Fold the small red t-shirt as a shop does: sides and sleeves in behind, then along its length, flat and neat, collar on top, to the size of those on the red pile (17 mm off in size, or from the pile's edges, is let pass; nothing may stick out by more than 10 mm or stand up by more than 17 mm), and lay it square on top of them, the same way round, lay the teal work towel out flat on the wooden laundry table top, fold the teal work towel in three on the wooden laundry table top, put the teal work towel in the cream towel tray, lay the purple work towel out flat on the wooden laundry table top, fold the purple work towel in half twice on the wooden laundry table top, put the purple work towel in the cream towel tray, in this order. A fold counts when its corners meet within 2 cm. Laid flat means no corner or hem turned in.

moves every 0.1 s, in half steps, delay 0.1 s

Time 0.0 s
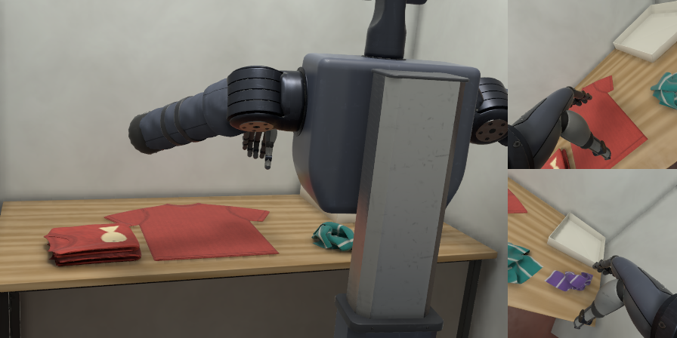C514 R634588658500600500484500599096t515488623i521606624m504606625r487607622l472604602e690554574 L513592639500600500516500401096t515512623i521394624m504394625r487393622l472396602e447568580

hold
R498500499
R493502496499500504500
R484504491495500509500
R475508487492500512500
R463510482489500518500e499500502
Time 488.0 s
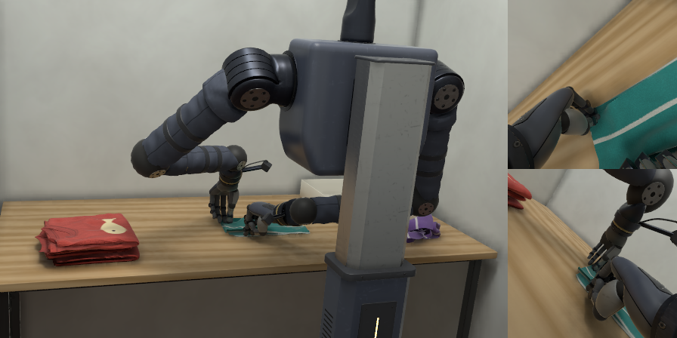C514 R506651658466586537441450563000t521544580i517547624m506544574r490540566l478539559e617610634 L492649680506599488528487405000t514453623i522449626m505449624r487453622l472451609e445587600

hold
hold
Ri500501500
hold
R500494500e500498508
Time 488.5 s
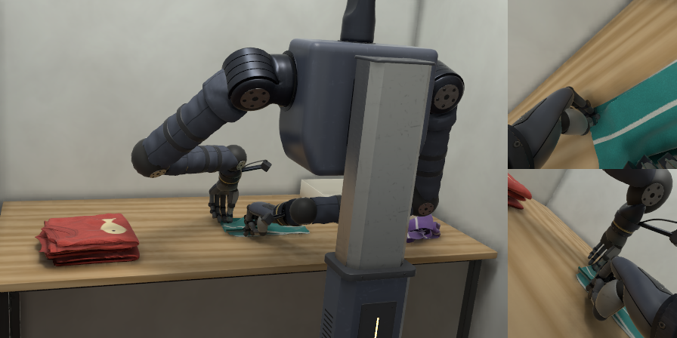C514 R506651658466586537441450563000t521544580i517547624m506544574r490540566l478539559e617610634 L492649681506599488528487405000t514453623i522449626m505448624r487453622l472451609e445587600

R500488500i500502501
R500482500502500501500
R496478499503500503500i500502501
R488480499505500505500
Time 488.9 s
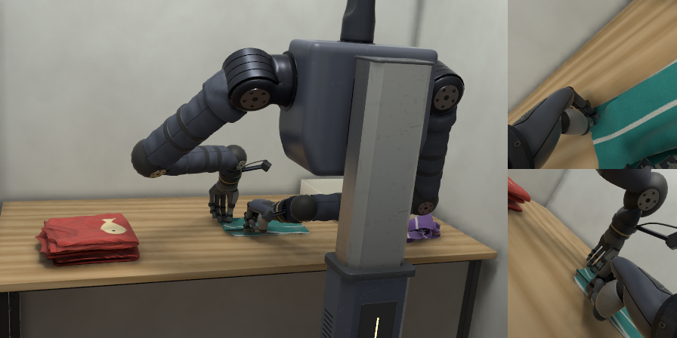C514 R506647658465586537441449563000t521544580i518548625m506544574r490540566l478539559e618609635 L492649681506599488528487405000t514453623i522449626m505448624r487453622l472451609e445587600

R481482501507500506500
R478490504507500506500
R478496506507500506500
R481504507
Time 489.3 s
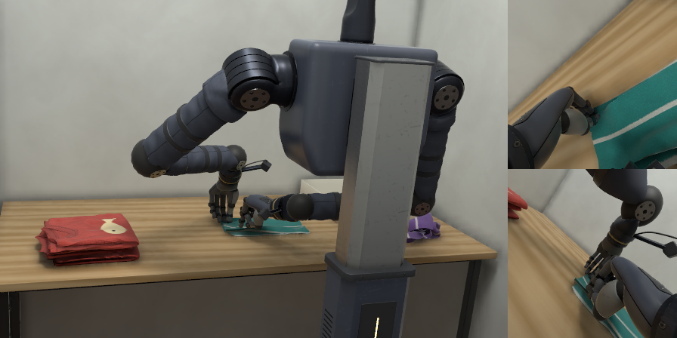C514 R501645659461582541444443560000t521544580i518548625m506544574r490540566l478539559e614610634 L492649681505599488528487405000t514453623i522449626m505448624r487453622l472451609e445587600

R487510509
R492512506
R495510503
R498506501
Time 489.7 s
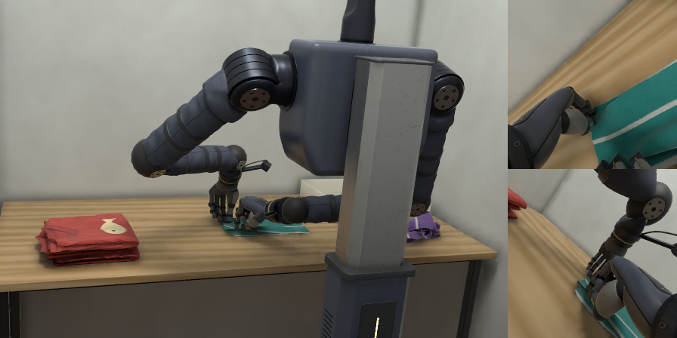C514 R499647660461582542444443560000t521544580i518548625m506544574r490540566l478539559e612610634 L492649681505599488528487405000t514453623i522449626m505448624r487453622l472451609e445587600

R499504504
hold
hold
hold
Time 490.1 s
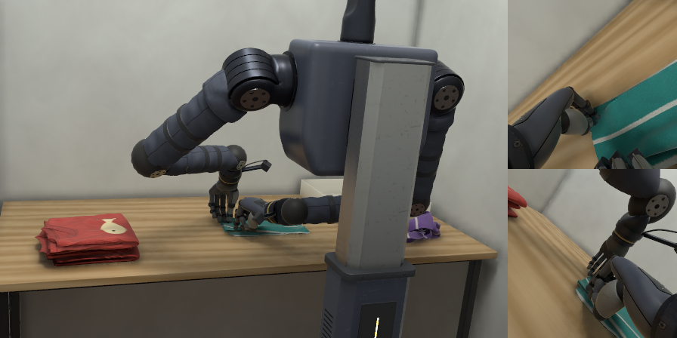C514 R499647661461582542444443560000t521544580i518548625m506544574r490540566l478539559e612610634 L492649681506599488528487405000t514453623i522449626m505448624r487453622l472451609e445587600

R499500502
R498500506
R497500510
R497502510
R498502508e495496509
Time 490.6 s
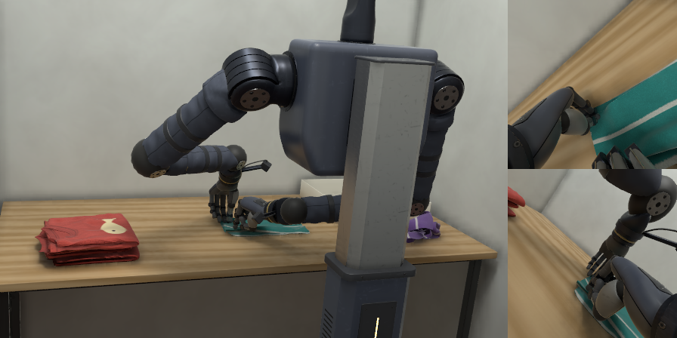C514 R499648662461582542444443560000t521544580i518548625m506544574r490540566l478539559e612610634 L492649681506599488528487405000t514453623i522449626m505448624r487453622l472451609e445587600

R498502508
hold
hold
R500500500
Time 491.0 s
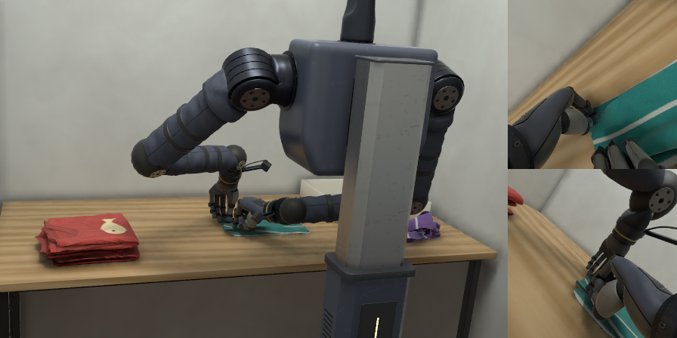C514 R498648663461582542444443560000t521544580i518548625m506544574r490540566l478539559e611610636 L492649681506599488528487405000t514453623i522449626m505448624r487453622l472451609e445587600

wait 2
R501494498 L500494500
R501490498 L500488500
R505486497 L500482500
R509484496 L502480501
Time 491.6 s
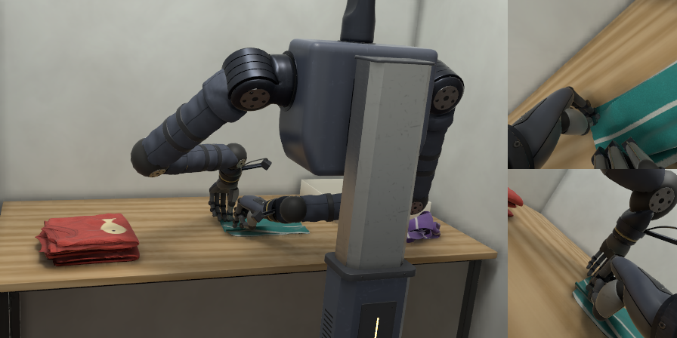C514 R499646663461582542444443560000t521544580i518548625m506544574r490540566l478539559e612610636 L492647681506599488528487405000t514453623i522449626m505448624r487453622l472451609e445586600

R514486495 L510484503500502500500
R518490496498502499500 L519488505500504500500
R528492495497504497500 L533490509502506501500t505474486i497518492m500507497r500496500l500496500
R539492494497504495500 L542490512504506501500t503482491i498513494m499504498
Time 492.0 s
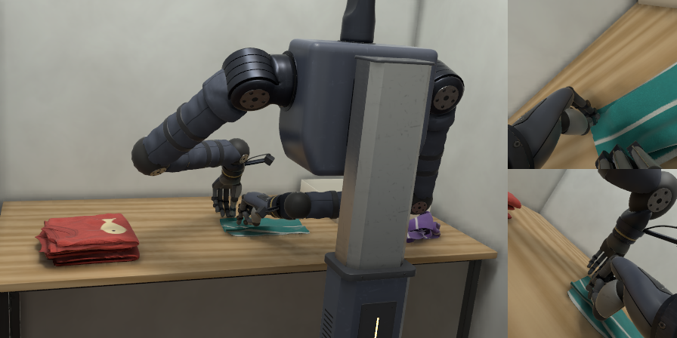C514 R502644662461582541444443561000t521544580i518548625m506544574r490540566l478539559e614609636 L495644681505599488526487404000t514453623i522449626m505448624r487453622l472451609e445586602

R543494495495504496500e534494503 L549492511504508501500t502491496i499508497m499502500e522504527
R542496497495504496500e534492505 L549494511504508501500t500500499i499503499m499499501
R541502501497504497500e533494501 L548498515t500502500i499502500
R541506503497506497500e532494496 L548502515t500501499m500499500
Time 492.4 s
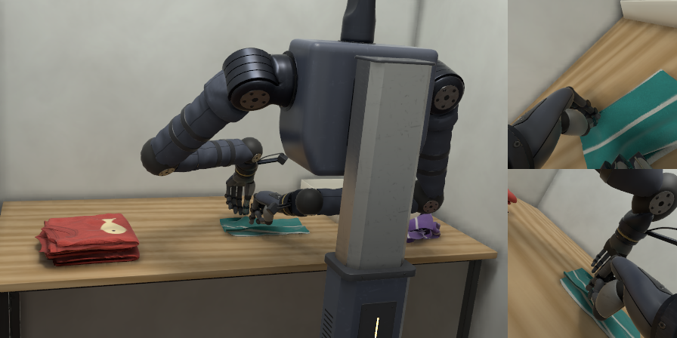C514 R511643661465585540445447564000t521544580i518548625m506544574r490540566l478539559e621608636 L505643684504599491521490403000t514455623i523448626m503448625r487449622l472447609e450587606

R542510505497506497500 L548506513
R540512505499506498500 L544508512
R532514505499504498500 L535508507
R522512504 L525508507
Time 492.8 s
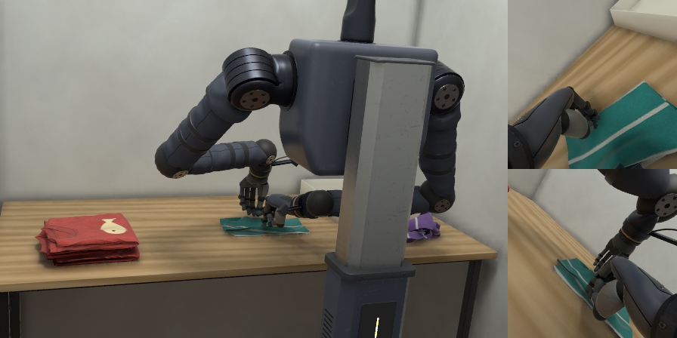C514 R520645662468586540446449567000t521544580i518548625m506544574r490540566l478539559e628607635 L515644687504599490521490403000t513458623i522450626m504447625r487449622l472447609e457589612

R512514503 L514512504m500501500
R505518504 L506518502
R501518502 L502518501
R500516500 L500514500
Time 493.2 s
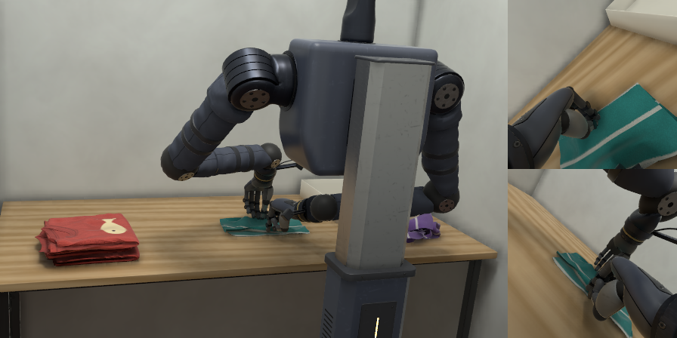C514 R522649663469587539446450568000t521544580i518548625m506544574r490540566l478539559e631607634 L517647688504599490521490403000t513458623i522450626m503448625r487449622l472447609e461591613

R500512500 L500510500t503485495i499507497m501503498r500504500l500504500
R500508500 L500508500t505473487i498514493m501506496
Lt506468483i498517491m501508495
Ri499500500 Lm501508496
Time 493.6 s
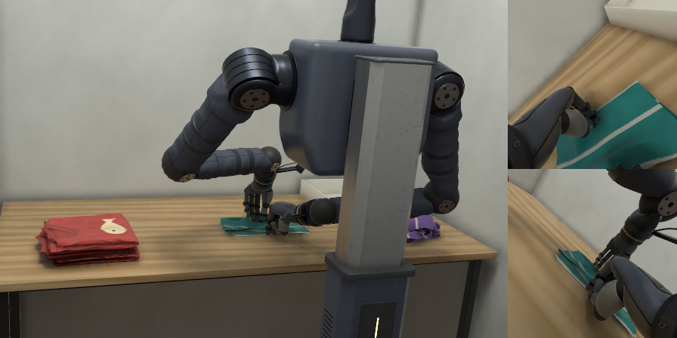C514 R522651663469586539446450568000t521544580i518548625m506544574r490540566l478539559e630607633 L518649688504599491521490403000t512455622i521453624m504448625r487453622l472450609e462592613

Lt507471485i499515492
Lt508472486i499516492
Lm500510495
Lt508473485
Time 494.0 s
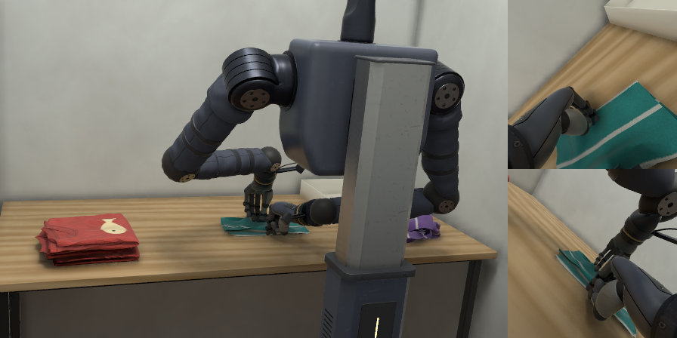C514 R522651663469586539446450568000t521544580i517548625m506544574r490540566l478539559e630607633 L518649688504599491521490403000t512451622i521452625m505446626r487453622l472451609e462592613

Ri500499500
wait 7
Ri500498499
hold
hold
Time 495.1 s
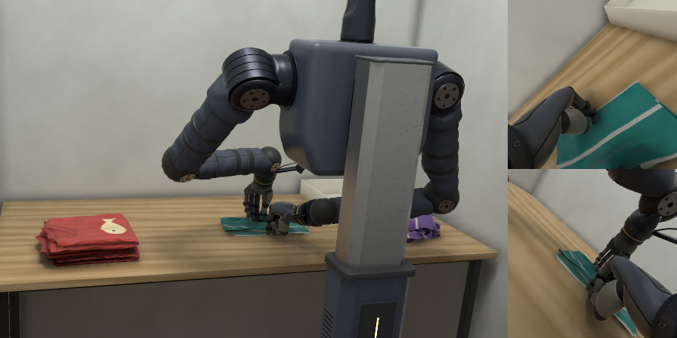C514 R522651663469586539446450568000t521544580i517548625m506544574r490540566l478539559e630607633 L517649688504599491521490403000t512450621i521452625m503446626r487453622l472451609e462592613

hold
Ri500497499
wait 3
Ri500498499
hold
hold
Ri500497499
Ri501496498
Ri501495498
Ri501494497
Ri501494498
Ri501494497
Ri501494497
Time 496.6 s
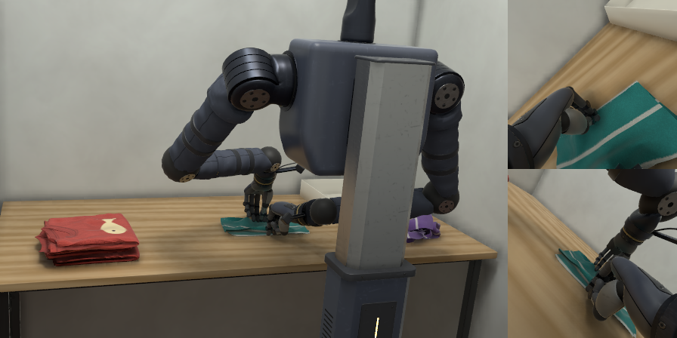C514 R522651663469586539446450568000t521544580i518543622m506544574r490540566l478539559e630607633 L517649688504599491521490403000t512450621i521452625m503446626r487453622l472451609e462592613

Ri501494497
Ri501494498
R500502500i501494497
Ri501494497 L499502502
L499502504
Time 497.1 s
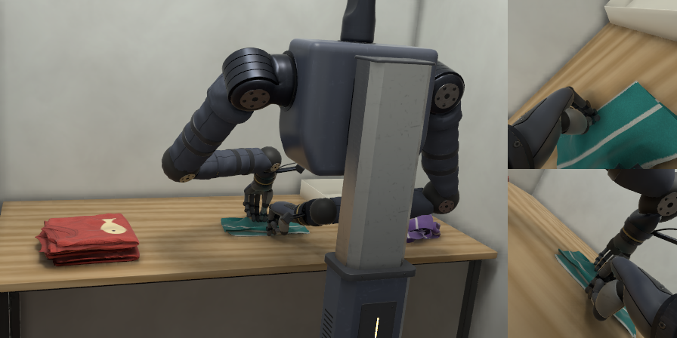C514 R522651663469586540446450568000t521544580i518541622m506544574r490540566l478539559e630607633 L517649688504599491521490403000t512450621i521452625m503446626r488453622l472451609e462592613

L498500506
L496500507
L497502512
L496502514
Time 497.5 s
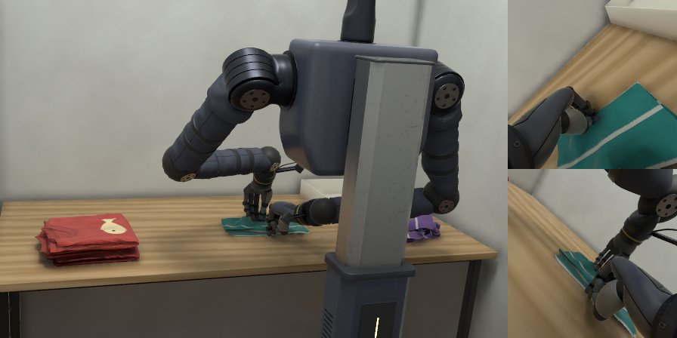C514 R522651663469586540446450568000t521544580i519541621m506544574r490540566l478539559e630607633 L517649689504599490521490403000t512450621i521452625m503446625r488454621l472451609e462592613

Ri501495498 L496500515
L495500517
L497502518
L495502519
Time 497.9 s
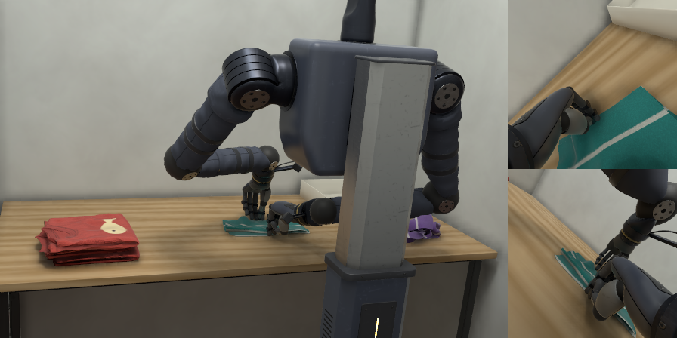C514 R522651663469586540446450568000t521544580i519540621m506544574r490540566l478539559e630607633 L516650693504599490521490403000t512450621i521452625m503446626r488453622l472451609e463591615

L495500519
L493502519
Ri500497498 L495502519e503490513
L495502519
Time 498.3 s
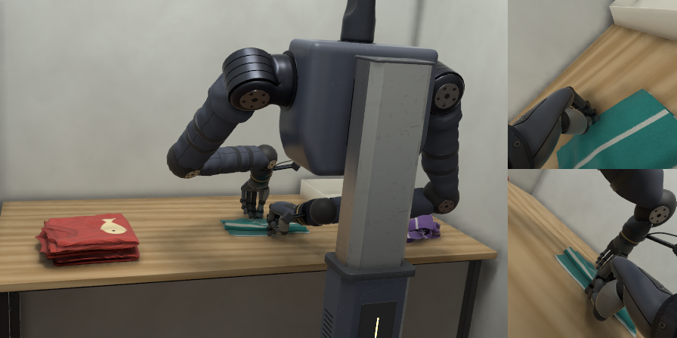C514 R522650663469586539446450568000t521544580i519540621m506544574r490540566l478539559e630607633 L515650697504599490521490403000t512450621i521452625m503446625r488453622l472451609e464590616

Ri500499499 L495502517
Ri500500499 L497502512
Ri499500500 L498502508
Ri500499500
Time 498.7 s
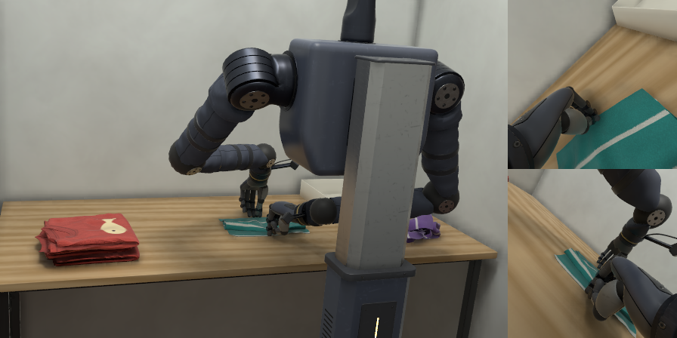C514 R522651663469586539446450568000t521544580i519540621m506544574r490540566l478539559e630607633 L514650700504599491521490403000t512450621i521452625m503446625r488453622l472451609e465589619

hold
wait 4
Ri500500499
Ri500501500
hold
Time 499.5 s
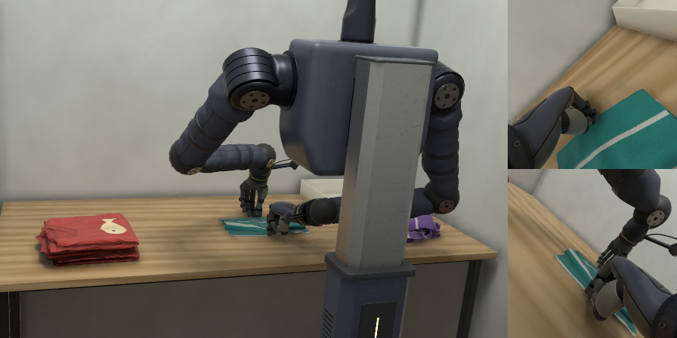C514 R522651663469586539446450568000t521544580i519540621m506544574r490540566l478539559e630607633 L514650700504599491521490403000t512450621i521452625m503446625r488453622l472451609e465589619

hold
Ri500499500
hold
Ri500498499
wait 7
Ri500498499
hold
hold
hold
hold
Ri500497499
hold
hold
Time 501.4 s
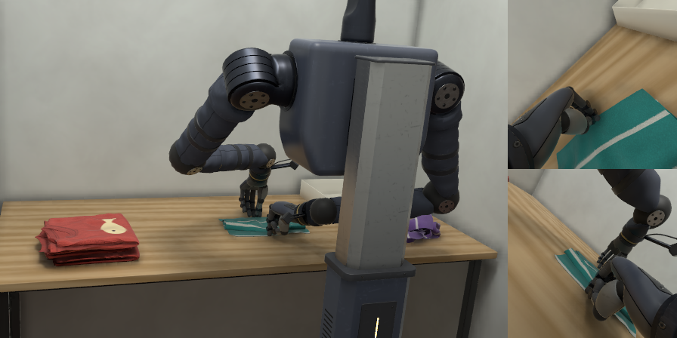C514 R522651663469586539446450568000t521544580i519540621m506544574r490540566l478539559e630607633 L514650700504599491521490403000t512450621i521452625m503446625r488453622l472451609e465589619

hold
Ri500498499 L499502504
Ri500499499 L498502506
L495502511
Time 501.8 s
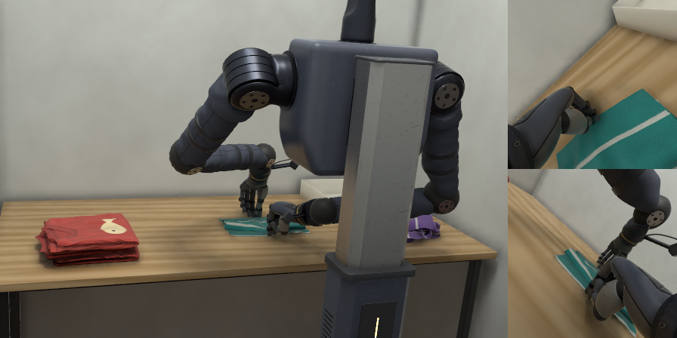C514 R522651663469586539446450568000t521544580i519540621m506544574r490540566l478539559e630607633 L514650701504599491521490403000t512450621i521452625m503446625r488453622l472451609e465588619

Ri500500499 L494502515
L495502519
Ri500499500 L494502523
L491502525
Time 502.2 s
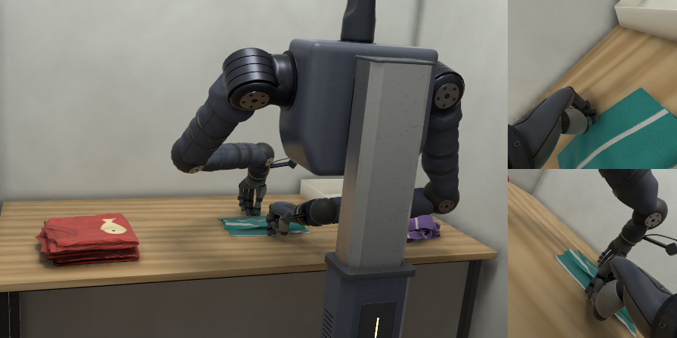C514 R522651663469586539446450568000t521544580i519541621m506544574r490540566l478539559e630607633 L513650704504599490521490403000t512450621i521452625m503446625r488453622l472451609e467588621

Ri500498499 L491500525
L491500525
L493502525
L493502525
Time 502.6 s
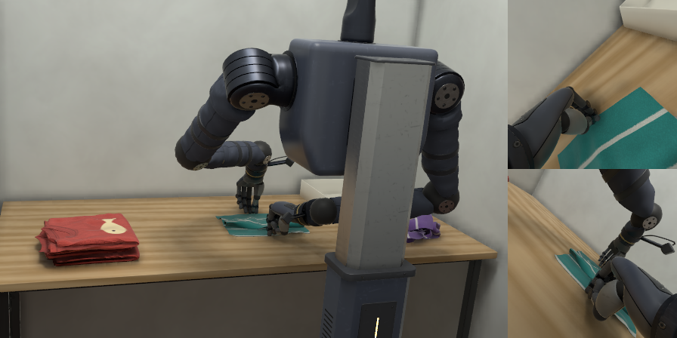C514 R522651663469586539446450568000t521544580i519540621m506544574r490540566l478539559e630607633 L511650709504599490521490403000t512450621i521452625m503446625r488453622l472451609e469586624

Ri500498499 L492502523
Ri500497499 L493502519
L495502517
Ri501496499 L494502513
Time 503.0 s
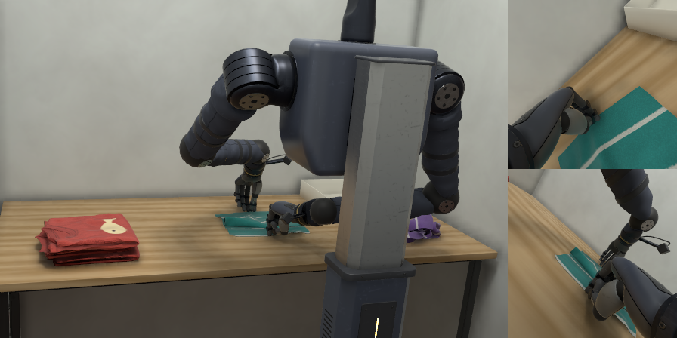C514 R522651663469586539446450568000t521544580i519540621m506544574r490540566l478539559e630607633 L510650714504599490521490403000t512450621i521452625m503446625r488453622l472451609e471585626

L496502507
L499500504
Ri499497498
Rt500501500i500494497 L499502502
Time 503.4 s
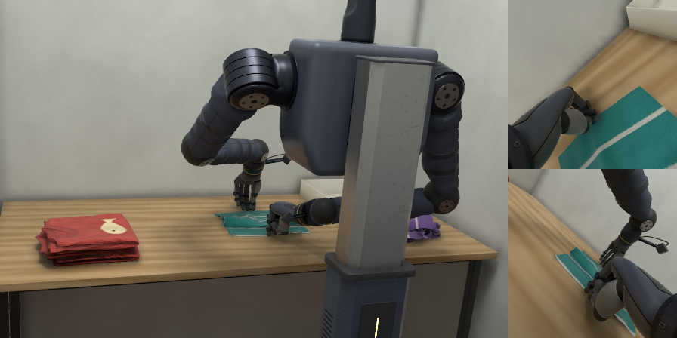C514 R522651663469586539446450568000t521543581i519541622m506544574r490540566l478539559e630607633 L509650715504599490521490403000t512449621i521452625m503446625r488453622l472451609e472584627

Ri499498499
Ri500499499
Ri499501500
Ri500498499
R499498502i500499500 L500496500
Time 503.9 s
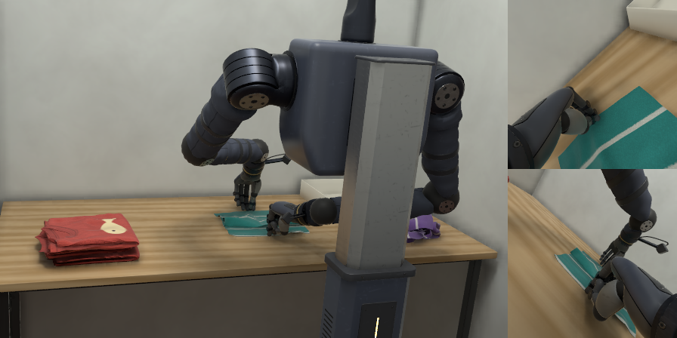C514 R522651663469586539446450568000t521544580i519541621m506544574r490540566l478539559e630607633 L509650715504599491521490403000t512449621i521452625m503446625r488453622l472451609e472584627

R499490502 L500488500
R501478502i500499499e503496511 L500480500
R504470501i499501500e505494514 L498474499
R502476501i499503501 L498480499
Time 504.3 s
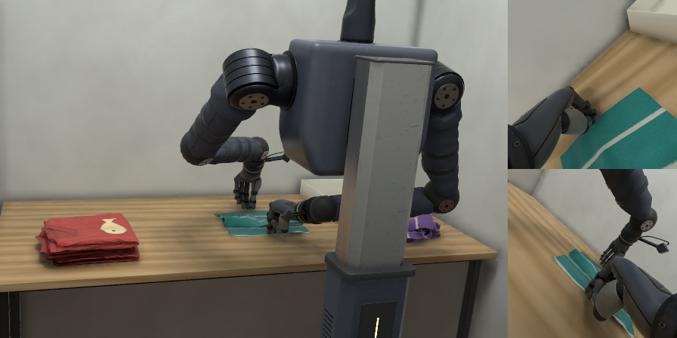C514 R522648663469587539446450568000t521544580i518541622m506544574r490540566l478539559e631607634 L509647715504599491521490403000t512449621i521452625m503446626r488453622l472451609e471584627

Ri499507503 Li498516492r500498500l500499500
Lt506480489i499513494m501508496r500496500l501496500
Lt504488494i500508497m501506498
R500500500 Lt504494496i502505498m500504498
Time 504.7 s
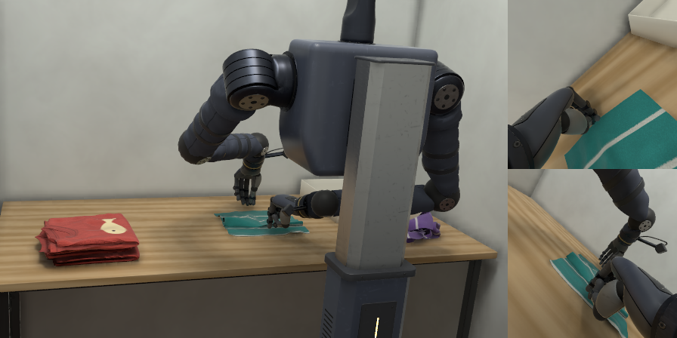C514 R523645663469587539446450568000t521544580i518547624m506544574r490540566l478539559e631606635 L509645715504599491521490403000t509450621i517452625m503445626r488451621l473449609e470583627

R504496501498502499500 L495494495t505500498i505500500m500501498r500495501l499496500
R505494504495504496500 L486488490502498501500t502515501i502487502m499490500r500491500l499492501
R509488506491504494500 L476484483504494501500t501527502i502479503m499487500r500480501l499482500e467496483
R510482509488506492500 L466482474506492500500t501528503i501477502m500484501r500485500l500486500
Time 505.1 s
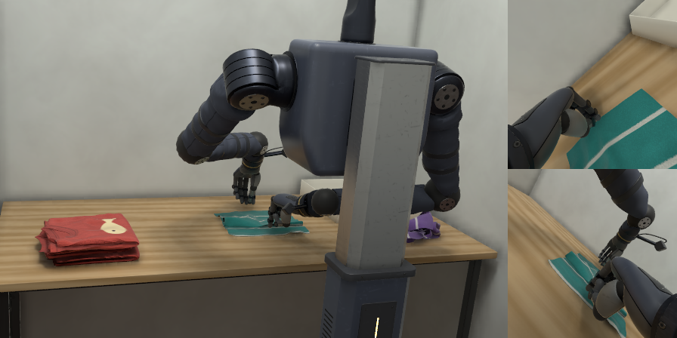C514 R524645664471588538447453570000t521544580i518547624m506544574r490540566l478539559e631606636 L507643713504600492522491403000t512457621i523446626m502440626r488443622l472442610e466583625

R513480512486508492500 L460482471506492500500t500517501i499485500m501490500r500490499
R513480512486508492500 L459486468506490500500t501507501r500495499l501493499
R513478512486508490500 L459492466506490500500i499498499
R514480510484506489500 L459498466508490500500t501500501
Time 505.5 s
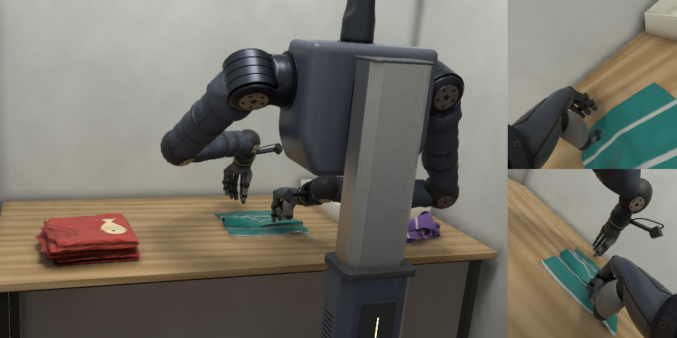C514 R527641666478593529448463577000t521544580i518547624m506544574r490540566l478539559e631604639 L499640707504600497529496404038t513480623i523427627m503427626r487429621l472427609e456584617

R513480512484506491500 L460502464506490500500i499500499l500499500
R515480512486508492500 L462506465506490500500i499500500
R512484509489506493500 L469506471506492502500t501499500i499501499m501501499e473500468
R507488506491504494500 L479506480504494501500
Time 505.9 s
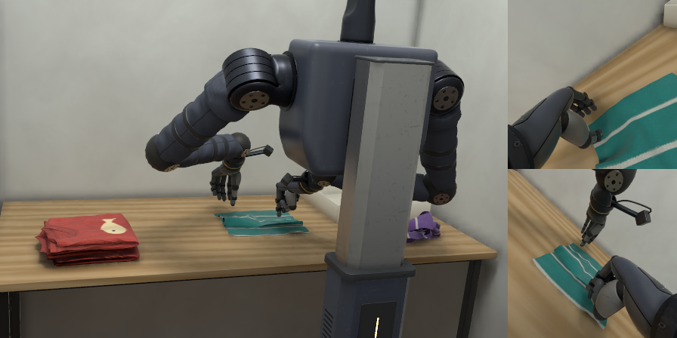C514 R530637668485597521450474583000t521544580i518547624m506544574r490540566l478539559e630603642 L491640701504600502535501406038t514479624i522427626m503427626r487428621l472425609e451586610

L488504491
R502498501
hold
hold
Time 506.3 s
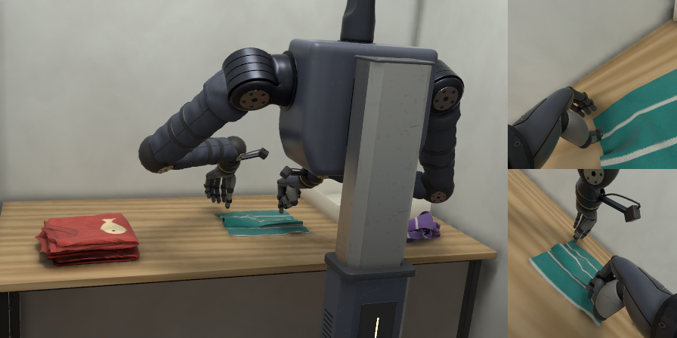C514 R531635668488598517451479585000t521544580i518547624m506544574r490540566l478539559e630603643 L488641698504600504537502407036t514479624i521428625m504428625r487428621l472425609e449586607

hold
Rt500500505i499507502m500500502
Rt498495525i499524505m499502517r500499509l500499503
Rt496473541i501537504m498521540r499507535l501497521
Rt494449535i502544499m498544546r498533552l498518544
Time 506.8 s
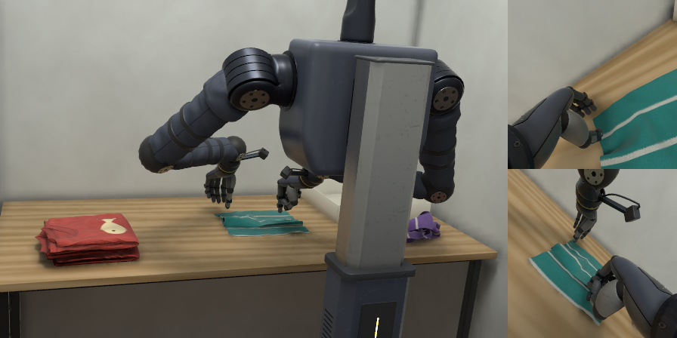C514 R531635668488598517451479585000t520543597i516563628m505544586r490539572l478538562e630603643 L488641698504600504537502407036t514479624i521428625m504428625r487428621l472425609e449586607

Rt496453518i504536495m499554532r498560543l493553542
Rt498469502m500542511r499554520l493565519
Rt500487498m500523500r500535502l497542500
Rr500515498l500518494
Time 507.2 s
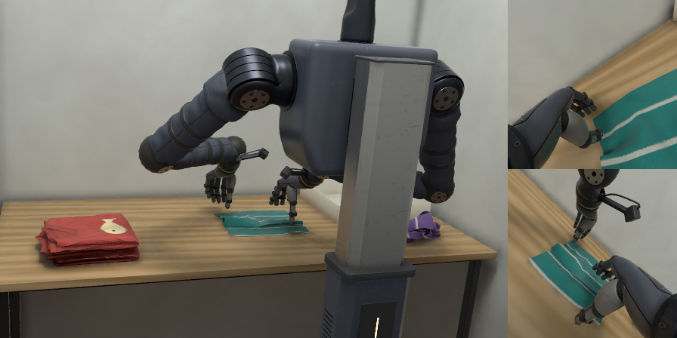C514 R531635668488598517451479585096t515490624i520603625m504603626r488600623l471597606e630603643 L488641698504600504537502407036t514479624i521428625m504428625r487428621l472425609e449586607

Rt500505501i501498501m500499500r500501499l501496502
R501500504t500515501i501490501m500488500r500490499l501477505
R504500509498502499500t500515501i500489500r500489500l500488505
R507500519t500511500i500490500m500489500r500489500 L501502498
